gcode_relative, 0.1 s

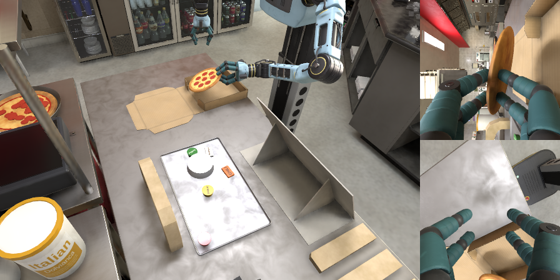R 382 -217 162, 0 0 -100, -87 50 0, 46, tips 19 -31 131, 19 31 131, -19 31 131, -19 -31 131. L 431 66 146, 92 -39 -4, -4 1 -100, 6, tips 19 17 129, 19 -5 130, -19 -7 129, -19 16 129. Base. Camera 927 972 811, -30 -61 -73, -90 44 0

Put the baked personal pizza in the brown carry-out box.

T1 G91 G1 X0.0 Y0.0 Z0.0 A0.0 B0.0 C0.0 S45.9
T2 G91 G1 X-2.7 Y-4.0 Z-16.4 A1.4 B2.7 C-0.4 S0.0
